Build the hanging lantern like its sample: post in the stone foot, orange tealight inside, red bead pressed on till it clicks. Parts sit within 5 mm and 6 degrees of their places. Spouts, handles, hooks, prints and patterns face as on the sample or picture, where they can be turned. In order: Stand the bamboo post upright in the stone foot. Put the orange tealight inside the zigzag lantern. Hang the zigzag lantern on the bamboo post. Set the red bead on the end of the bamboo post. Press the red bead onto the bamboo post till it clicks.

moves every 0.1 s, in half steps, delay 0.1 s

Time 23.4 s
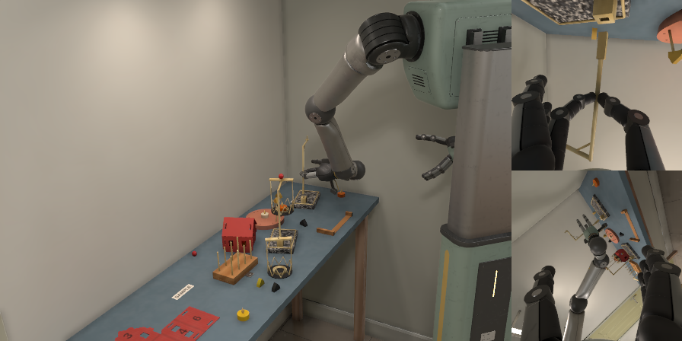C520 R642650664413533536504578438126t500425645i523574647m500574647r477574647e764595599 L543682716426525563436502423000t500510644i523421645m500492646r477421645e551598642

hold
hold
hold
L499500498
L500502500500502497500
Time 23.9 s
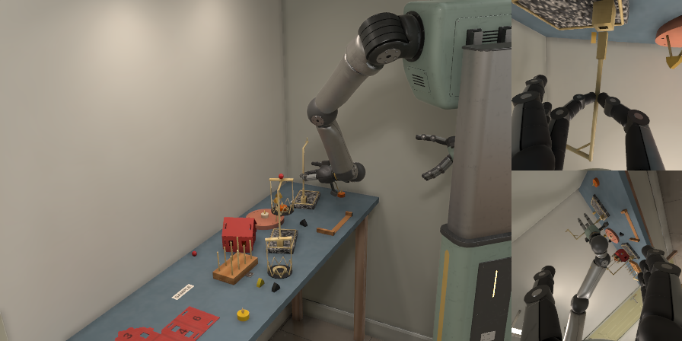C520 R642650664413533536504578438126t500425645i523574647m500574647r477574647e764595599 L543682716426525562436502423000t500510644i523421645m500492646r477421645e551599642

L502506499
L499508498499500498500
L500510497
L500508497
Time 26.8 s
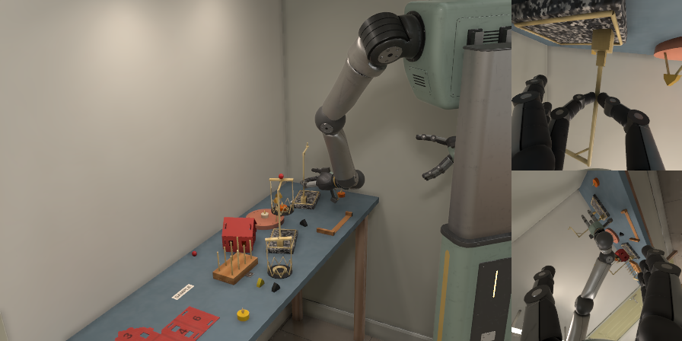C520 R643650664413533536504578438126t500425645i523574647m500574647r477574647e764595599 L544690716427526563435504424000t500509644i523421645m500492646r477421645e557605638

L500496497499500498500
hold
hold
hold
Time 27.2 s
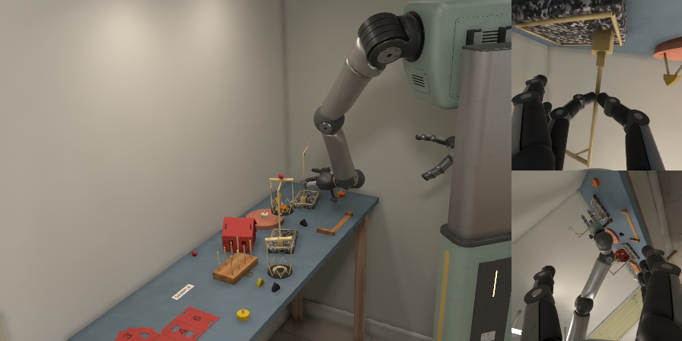C520 R642650664413533536504578438126t500425645i523574647m500574647r477574647e764595599 L544690716427527563435504424000t500509644i523421645m500492647r477421645e556604638

hold
L500500497500502500500
L500504497499502498500
L499506496
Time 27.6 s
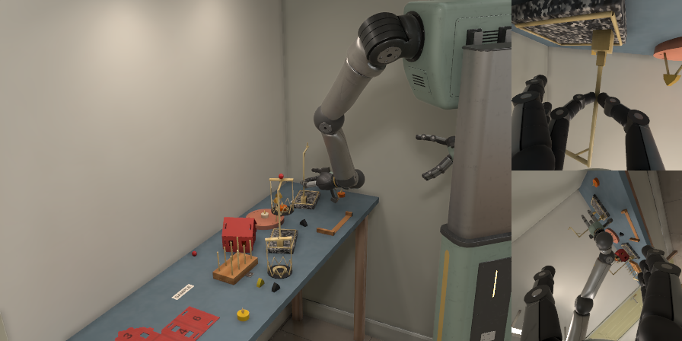C520 R642650664413533536504578438126t500425645i523574647m500574647r477574647e764595599 L544690716428527564435504424000t500509644i523421645m500492647r477421645e555604638

L499510496498500497500
L499514496
L502518496
L502522496
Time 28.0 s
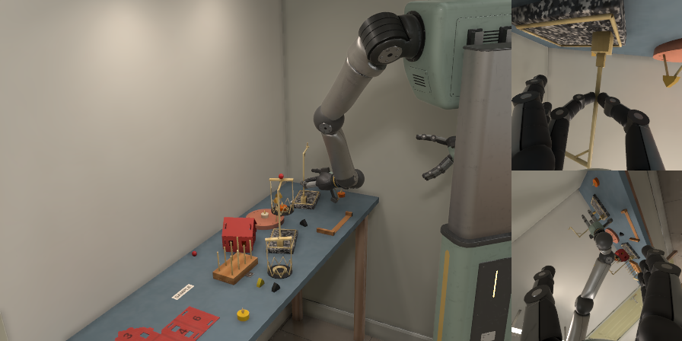C520 R643650664413533536504578438126t500425645i523574647m500574647r477574647e764595599 L544691716428528563435504424000t500509644i523421645m500492647r477421645e556605638

L502522496
L501520494
hold
hold
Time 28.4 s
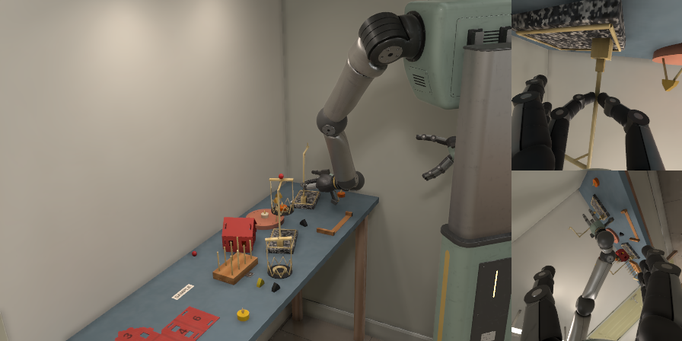C520 R643650664413533536504578438126t500425645i523574647m500574647r477574647e764595599 L544693716428528563435504424000t500509644i523421645m500492647r477421645e558606637

hold
hold
hold
hold
hold
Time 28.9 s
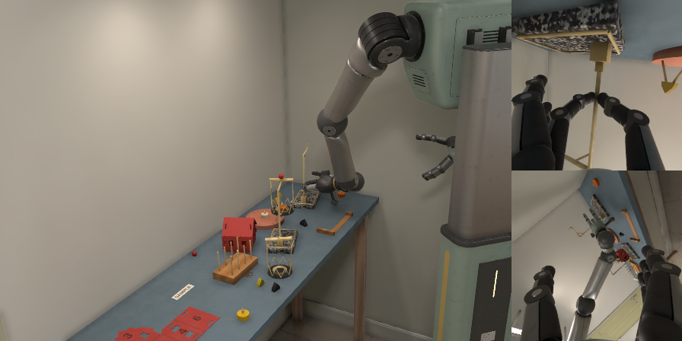C520 R643650664413533536504578438126t500425645i523574647m500574647r477574647e764595599 L544693716428528563435504424000t500509644i523421645m500492647r477421645e558606637

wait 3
L501502494
L499500496t500480489m500533479
Lt500493497m500513495
Lt500501500m500501500
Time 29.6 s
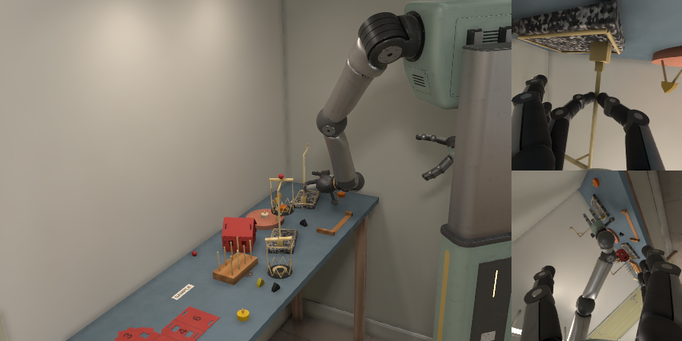C520 R642650664413533536504578438126t500425645i523574647m500574647r477574647e764595599 L544693716428528563435504424000t500509644i523421645m500492647r477421645e557606637

L500500497m500500499
Lt500501500m500500499
Lm500500499
Lt500503500m500499500
Lt500508500i500492496m500493499r500492496
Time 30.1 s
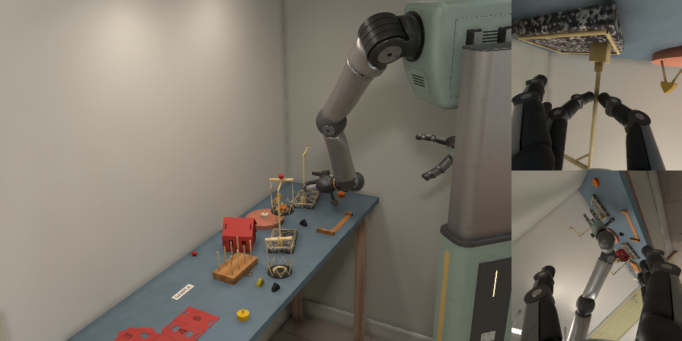C520 R642650664413533536504578438126t500425645i523574647m500574647r477574647e764595599 L544694716428529563435504424006t500512644i523420645m500488647r477420645e557606637

Lt500510500i500486492m500491499r500486492
Lt500507500i500487492m500494499r500487492
Lt500503500i500490493r500490493
Li500491493r500491493
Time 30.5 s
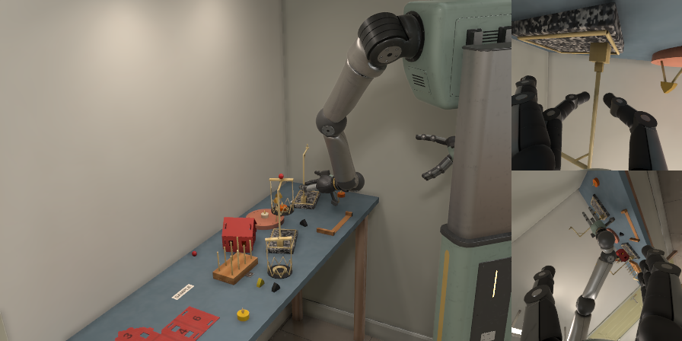C520 R642650664413533536504578438126t500425645i523574647m500574647r477574647e764595599 L544694716428529563435504424021t500520644i523407637m500481646r477407637e557606637

L500498497i500491493m500501500r500491493
L507492492i500493494r500493494
L515486486
L523480477
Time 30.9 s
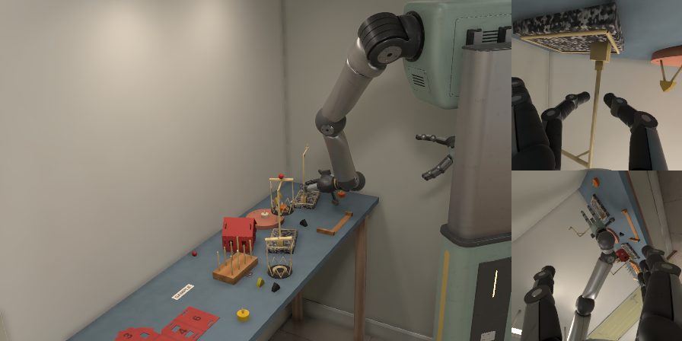C520 R642650664413533536504578438126t500425645i523574647m500574647r477574647e764595599 L546692715428529563435504424020t500520644i523399631m500482646r477399631e556605637

L525478473502500499500t500501500i500497497m500498500r500497497
L520482480508494494500
L512490489515488486500
L510498497521484482500
